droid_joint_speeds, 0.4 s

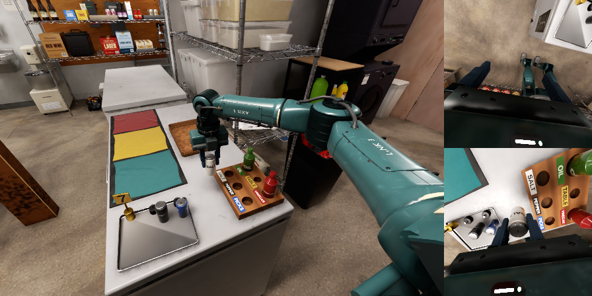R joints 88 30 -92 69 -91 87 -134, 575 -199 995, 0 -1 -100, -13 -99 1, 35. L joints 131 73 -103 121 -66 106 -129, 333 311 1184, 0 -1 -100, 1 -100 1, 110. Torso joints 459. Base. Head -24 36. Camera 109 -36 1404, 74 -33 -58, -41 -91 0

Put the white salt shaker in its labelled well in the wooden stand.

[-0.02, 0.02, 0.03, -0.57, 0.02, -0.02, -0.49, 0.74, 0.00, 0.00, 0.00, 0.00, 0.00, 0.00, 0.00, 0.00, 0.000, 0.000, 0.000, 0.000, 0.00, 0.00]
